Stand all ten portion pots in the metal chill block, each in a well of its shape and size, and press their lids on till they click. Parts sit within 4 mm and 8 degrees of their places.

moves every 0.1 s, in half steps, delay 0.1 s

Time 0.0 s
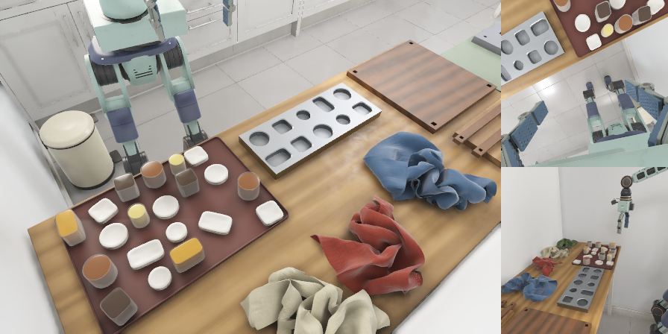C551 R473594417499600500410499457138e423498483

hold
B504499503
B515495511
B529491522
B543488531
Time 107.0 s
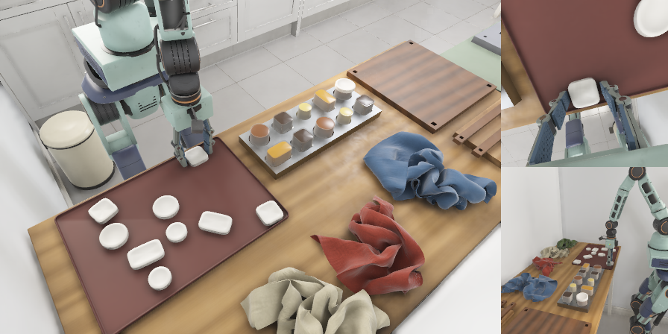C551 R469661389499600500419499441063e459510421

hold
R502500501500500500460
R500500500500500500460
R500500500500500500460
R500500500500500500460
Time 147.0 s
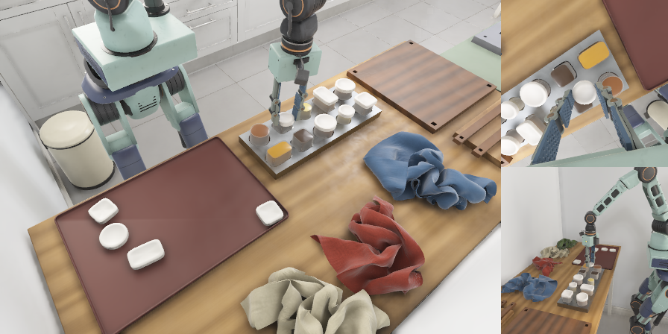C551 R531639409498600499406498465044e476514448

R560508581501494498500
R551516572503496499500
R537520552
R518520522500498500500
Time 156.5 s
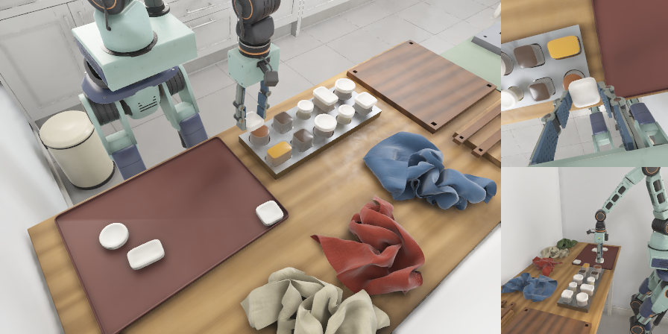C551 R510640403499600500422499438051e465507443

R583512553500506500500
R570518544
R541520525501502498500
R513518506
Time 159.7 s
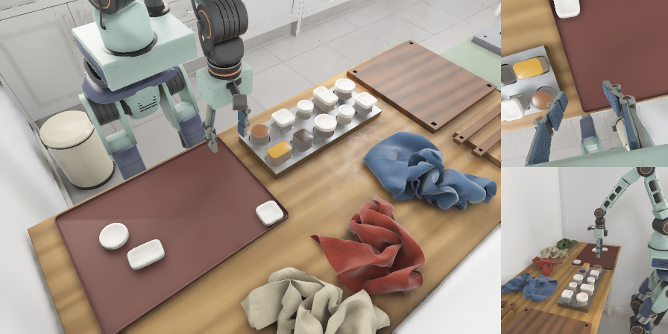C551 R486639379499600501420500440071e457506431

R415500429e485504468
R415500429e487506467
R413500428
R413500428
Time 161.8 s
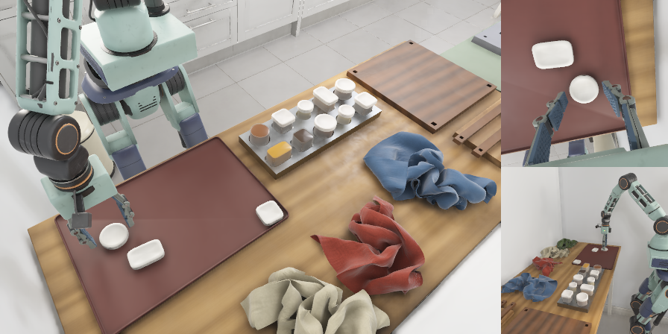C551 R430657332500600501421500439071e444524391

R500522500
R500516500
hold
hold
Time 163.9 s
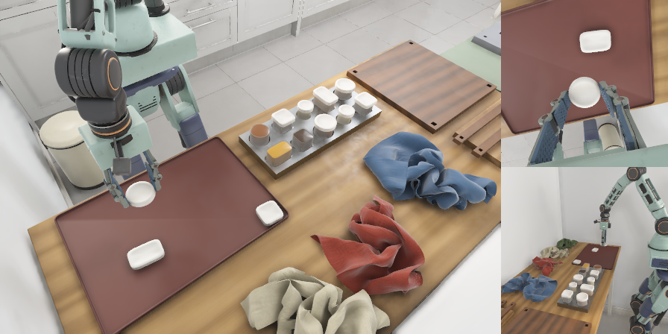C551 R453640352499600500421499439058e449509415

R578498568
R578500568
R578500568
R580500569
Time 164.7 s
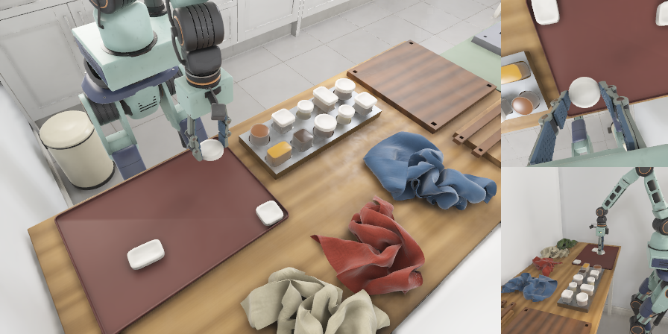C551 R486639380499600500421499439058e458505433

R578502568
R580504569
R577508565
R565516557
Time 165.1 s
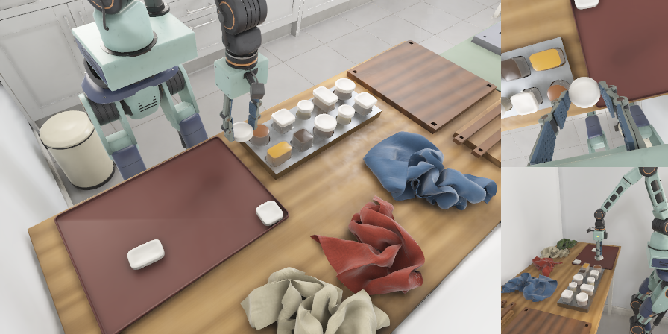C551 R505640396498600500421499439058e463507439

R547520541
R521520517
R504514502
hold
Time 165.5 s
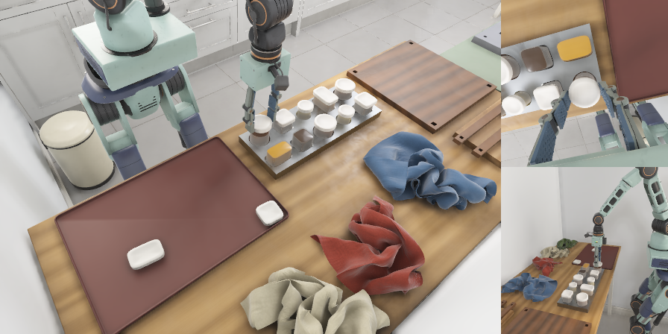C551 R511644402499600500421499439058e468509440

hold
R500500500
hold
R500504500
R498512499500498500500
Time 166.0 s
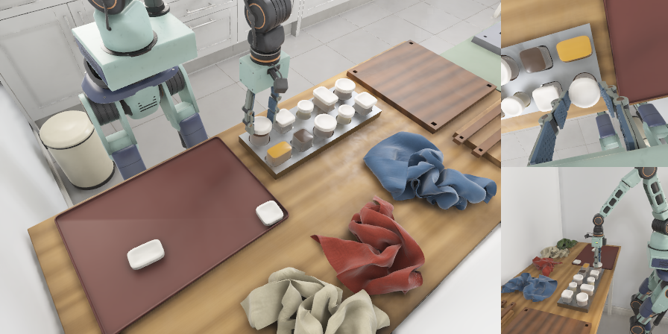C551 R511645402499600500421499439058e468509440

R498518499
R500518500
R500512500
hold
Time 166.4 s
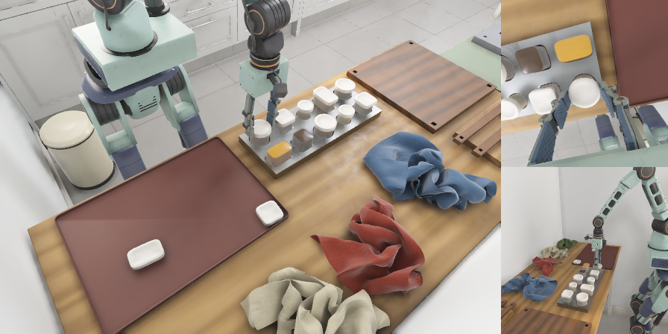C551 R511648401499600500421499438058e470510439

hold
R500500500
hold
R500500500500500500510
hold
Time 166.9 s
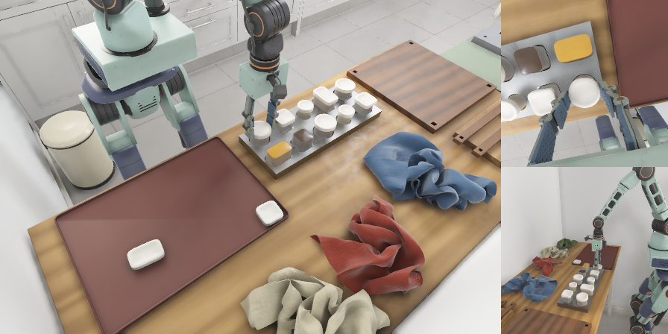C551 R511649401499600500421499438058e470510439

hold
hold
R500488500
R500468500
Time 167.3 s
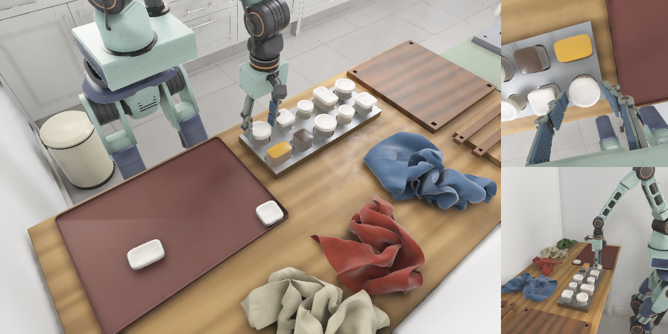C551 R511648401499600500421499438068e470510439

R487458485500492500500
R466466456500480500500
R448478429500470500500
R441490421502464501500
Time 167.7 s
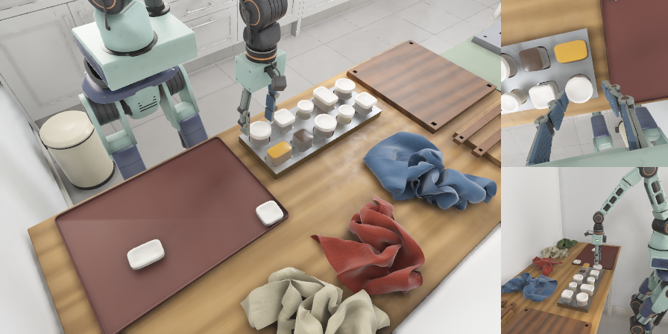C551 R504640393500600500430500428068e462507436

R439496420499462502500
R439498420499462502500e484504465
R441498421500462500500e485506463
R441500421498462499500
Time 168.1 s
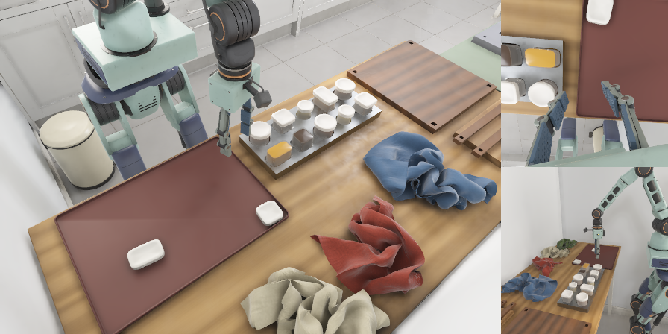C551 R491639375499600501454500411068e458507427

R439500420497462501500
R439500420499462502500
R439500420500462500500
R437502420498462499500
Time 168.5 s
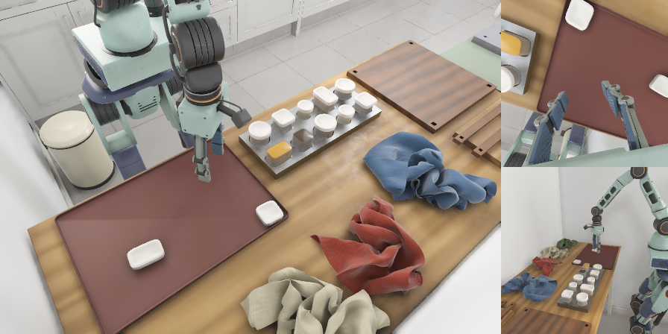C551 R477639358500600501481500402068e453510417

R439502420497462501500
R441502421497462501500
R442506424500464500500
R437510420500462500500
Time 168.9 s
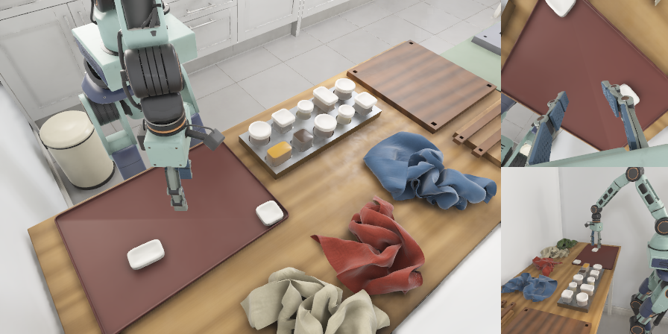C551 R464640341500600500510500401068e447514406

R441520421498462499500
R444530425498464499500
R451544437497464501500
R468558457497466501500e489540454
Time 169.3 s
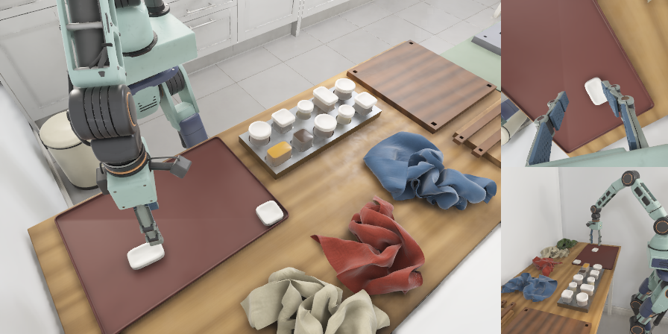C551 R453645326500600501535501406068e441523392

R484554479498476499500e496532467
R494538490498488499500
R498518499
hold
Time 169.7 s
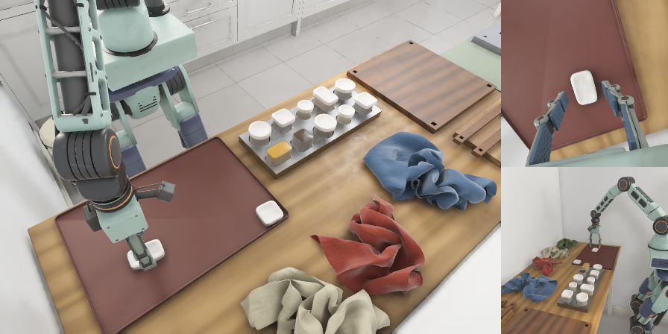C551 R449655321500600500549500413068e440528387

R502502501
hold
hold
R500506500500502500488
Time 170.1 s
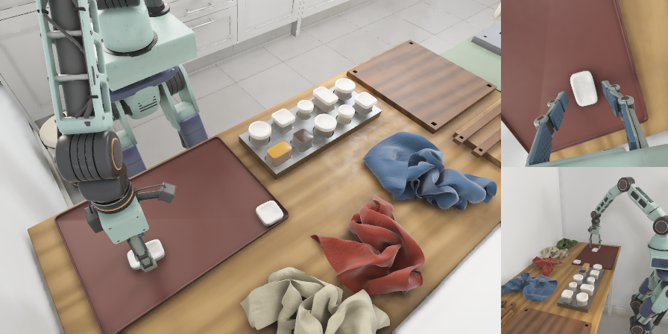C551 R449656321500600500548500413068e441528387

R500512500501502503500
R500520500
R500524500500500500500
R499518502
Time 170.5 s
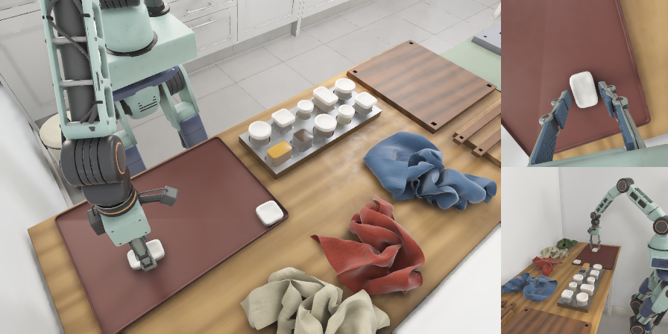C551 R450659321499600500548501412056e441530385

hold
hold
hold
R500500500500500500460
R500500500500500500460
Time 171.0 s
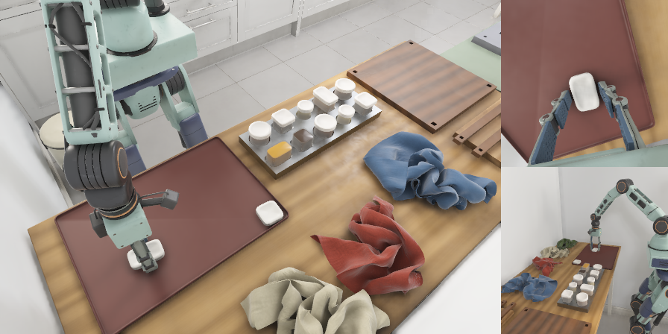C551 R449661322499600500548500412056e441531385

R500500500500500500460
R500500500500500500460
R500500500500500500490
R500498500500500500490
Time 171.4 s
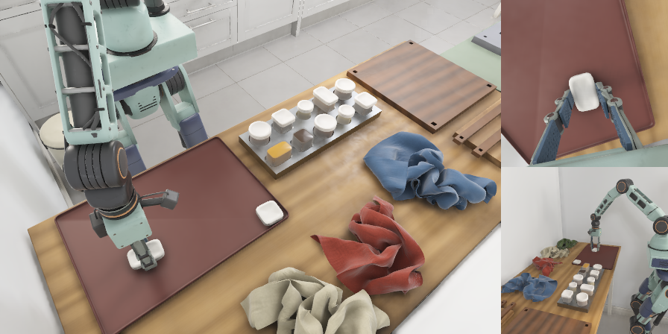C551 R449661322499600500548500412044e441531385

R500494500500500500490
R504476502
R508454506
R523434521
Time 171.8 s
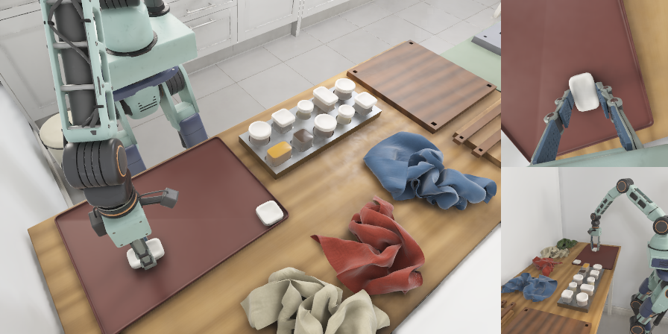C551 R450655322499600500548500412044e441527388

R542426537500498500500
R560438550502496501500
R570454562502494501500
R577472565
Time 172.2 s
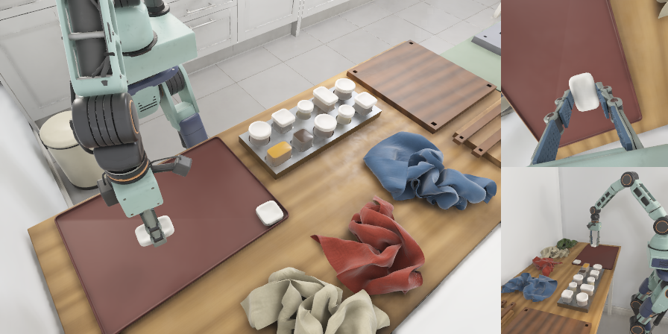C551 R462642333499600500550500413044e445517399

R578484568500496500500
R578492568502494501500
R580498569
R581500571503496499500
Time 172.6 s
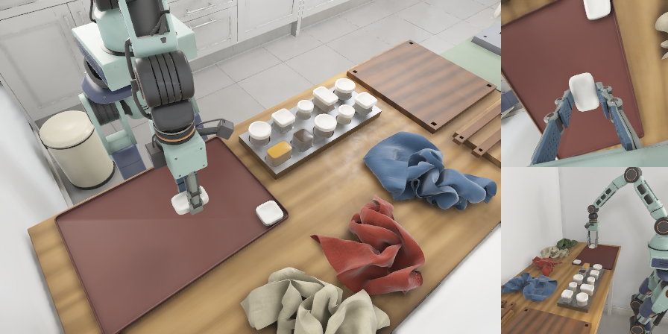C551 R477639346499600499553500415044e451513408

R579500571501494498500
R580498569e533494537
R580500569500496500500
R581502570500494500500
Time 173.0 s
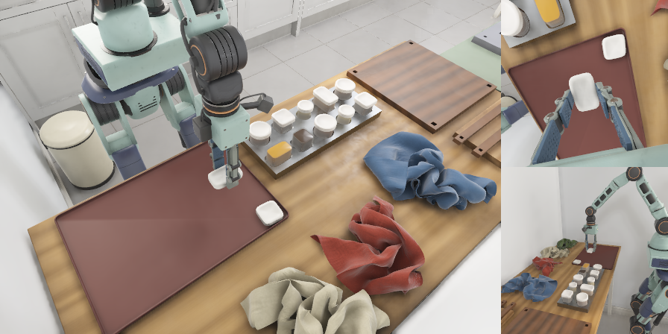C551 R497639363499600499556500417044e457512416

R579502571500494500500
R577502570501496498500
R578506568501496498500
R571512560
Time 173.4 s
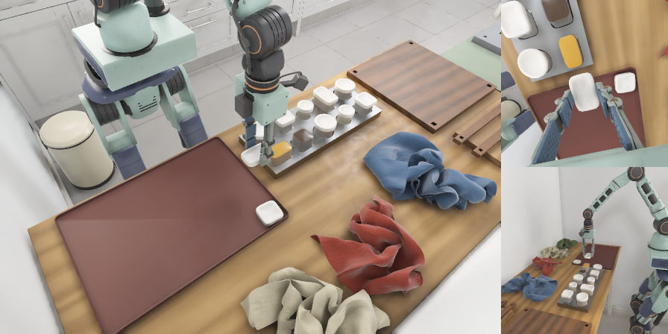C551 R512640376499600499558500419044e464513422

R561518553502496501500
R534520530
R511520510501500498500
hold
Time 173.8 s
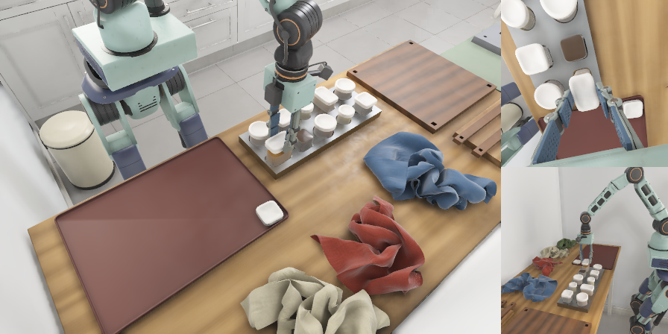C551 R523644386498600499560501420044e470516423

hold
hold
hold
R498508499
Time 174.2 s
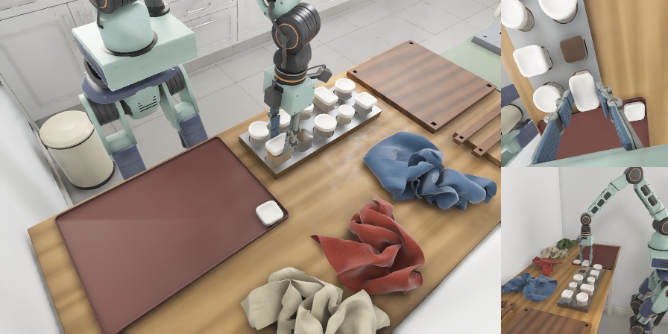C551 R523645386499600500560500420044e470516423

R499516497
R501520498
R500516500
R500508500
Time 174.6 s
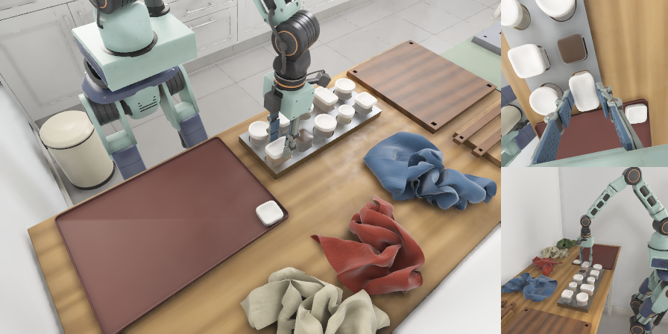C551 R523648385499600500560500420044e471517421

R500502500498500499500
hold
hold
R500500500499500502511
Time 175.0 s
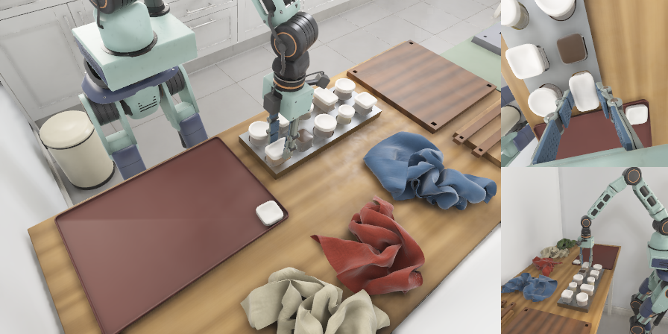C551 R523649385500600499560499420044e472517422

hold
hold
hold
hold
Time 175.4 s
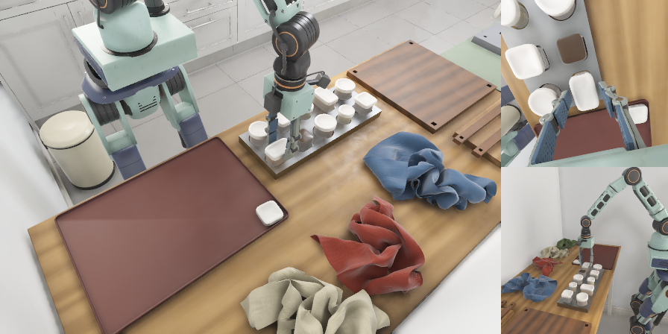C551 R523649385499600499560500420056e472517422

R500494500
R500488500
R500482500
R501480498
R499478493500510500500
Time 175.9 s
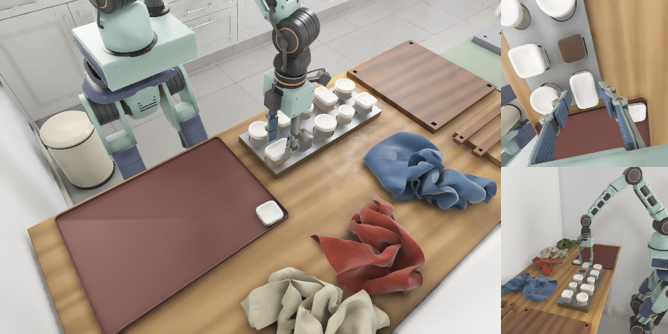C551 R523646385499600499560499420056e470516423

R497478487502522501500
R495484478503532499500
R494490468501538498500
R493494461500540500500
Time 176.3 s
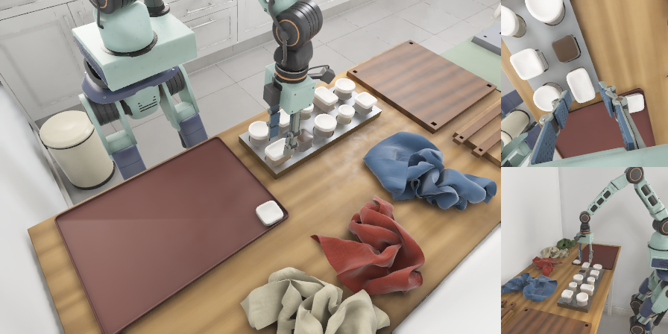C551 R522641380499600500540500408056e469515423

R494496463500538500500
R493498461500538500500
R492500462500538500500
R493500461500538500500
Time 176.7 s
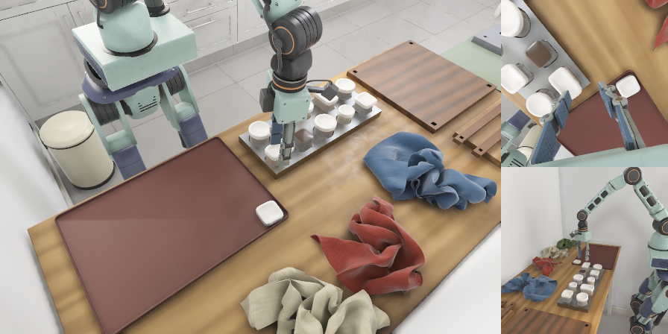C551 R520641372499600500512500401056e471517420

R494500463500538500500
R494500463500536500500e514512494
R493500461500538500500
R493502461500538500500
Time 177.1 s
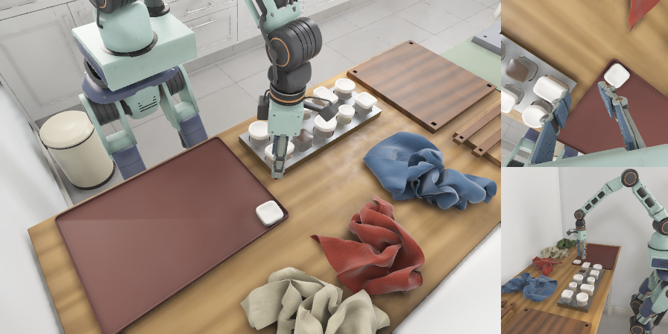C551 R519641365499600501487500401056e473520418

R493504461500538500500
R494506463500538500500
R493510465500538500500
R494514463500538500500
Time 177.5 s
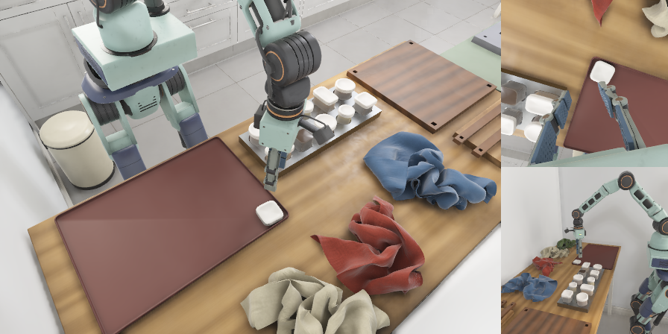C551 R517642355499600501455501411056e475524415

R493518465500538500500
R495522470500538500500
R496524476498538499500
R496530480498538499500
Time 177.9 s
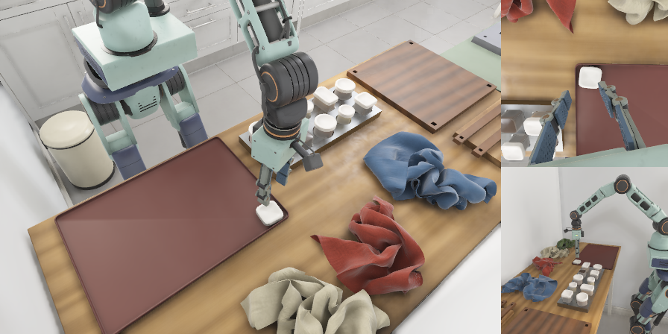C551 R516646349499600502433501425056e478529411

R498530486500536500500
R499528493500532500500
R499524497500528500500
R498522499500516500500
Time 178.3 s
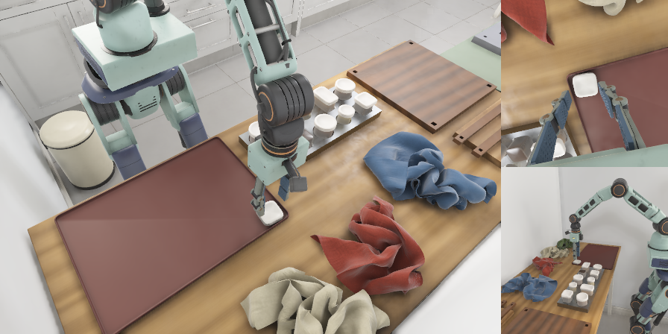C551 R516652347500600502416501446056e481533409

R500520500
R500512500
hold
hold
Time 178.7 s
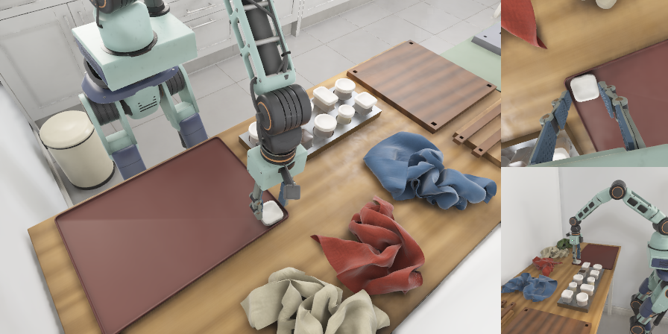C551 R515656347500600502414501449056e482535408

hold
R500506500497500501500
R498514499
R498522499498500499500
R498524499498500499500
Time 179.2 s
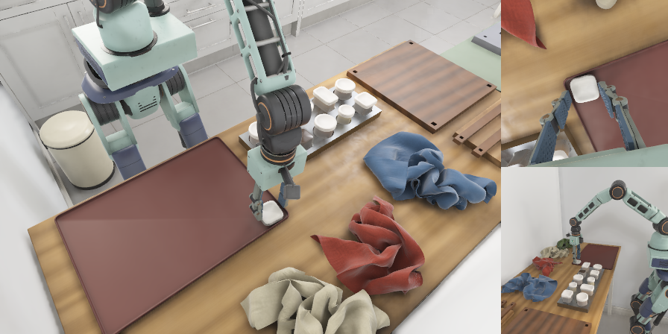C551 R515658347500600500414500449056e483536408

R500516500
hold
hold
hold
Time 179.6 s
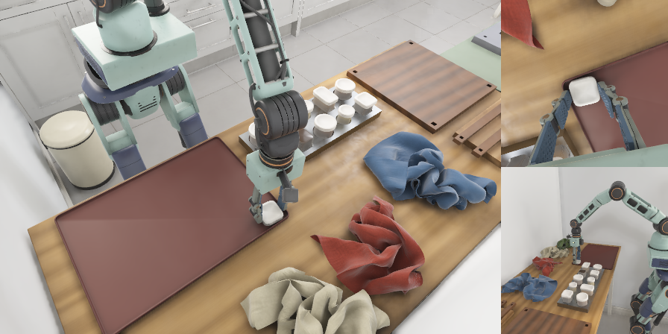C551 R515660347500600500414500449056e483536408

R498494499
R500484500
R500470500
R500466500
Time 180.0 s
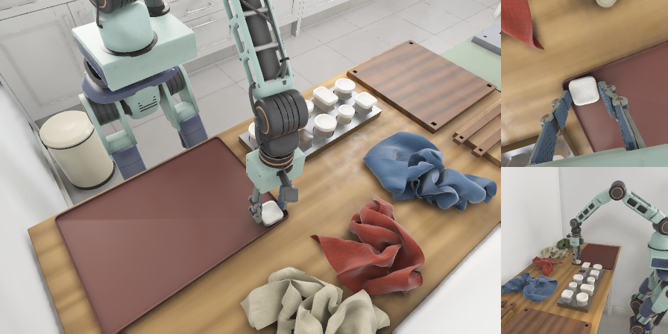C551 R515656347500600500414500449056e482534409

R500486500
R500508500
R500512500
R500504500
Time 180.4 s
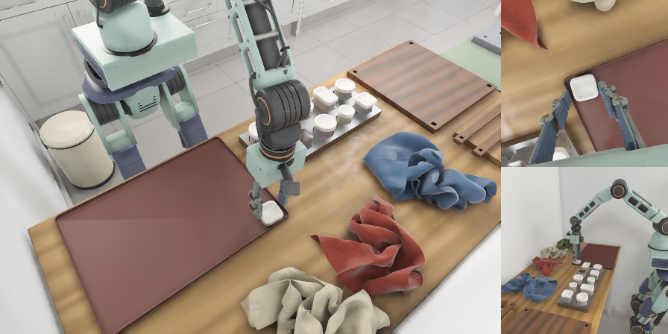C551 R515655347500600500414500449056e482534409

hold
hold
R500506500
R500514500
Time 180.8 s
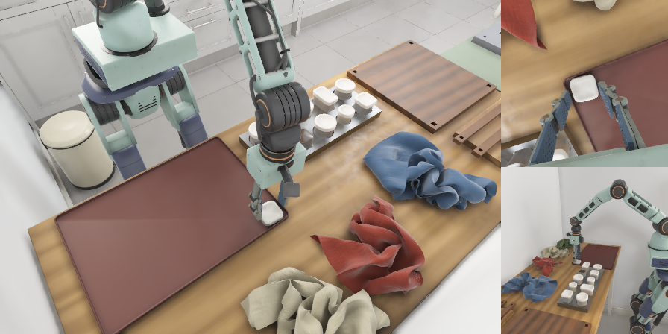C551 R515656347500600500414500449056e482534409

R500522500
R501524498
R501516498
hold
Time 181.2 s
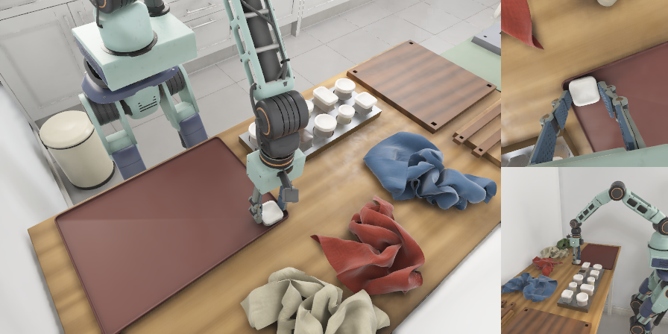C551 R515660347500600500414500449056e483536408

hold
R500496500
R500484500
R500470500
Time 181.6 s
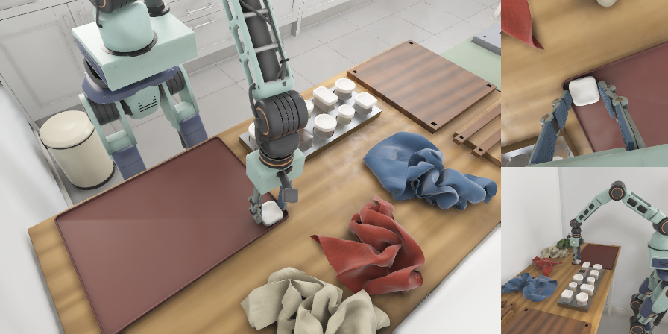C551 R515657347500600500414500449056e482535408

R500464500500500500500e497486514
R500484500
R500508500
R500512500
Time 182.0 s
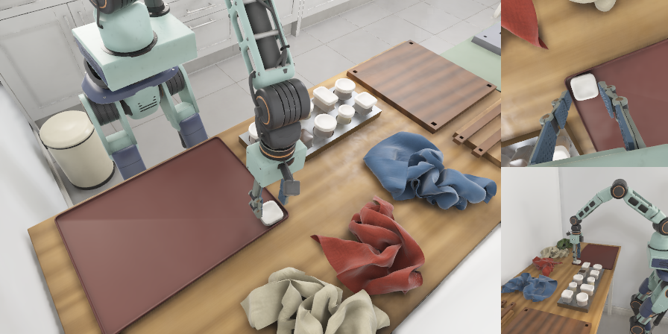C551 R515655347500600500414500449056e482534410

hold
R500500500
hold
R500502500
R500508500
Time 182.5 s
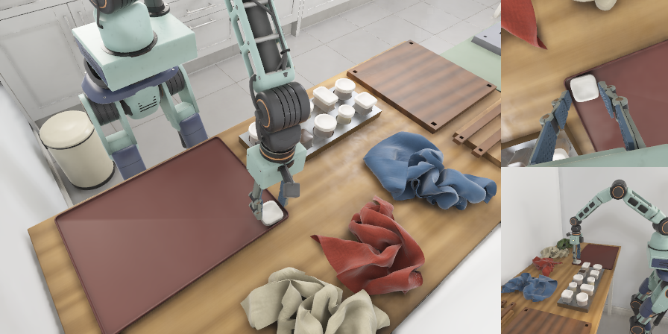C551 R515655347500600500414500449056e482534410

R498514499
R498522499
R500524500
R500516500
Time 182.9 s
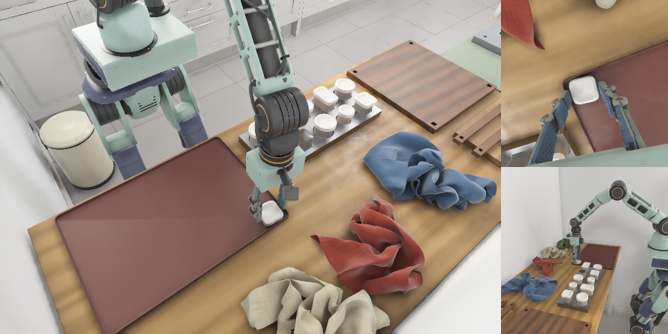C551 R515660347500600500414500449056e483536408

hold
hold
hold
R501496498
